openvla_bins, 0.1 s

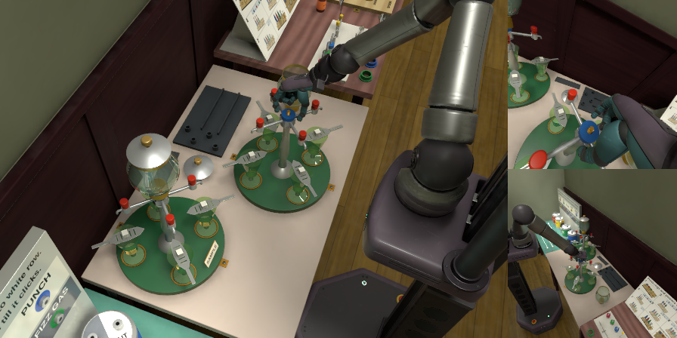R 98 -160 1413, -12 73 67, -89 -38 25, 35, tips 15 12 124, 16 81 125, 6 43 74, -10 41 64, -21 40 58. Base. Camera 1335, 2 -59 -81

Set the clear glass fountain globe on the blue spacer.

129 123 120 128 128 128 95 128 128 128 128 128 128 128 128 128 128 128 128 128 128 128 128 128 128
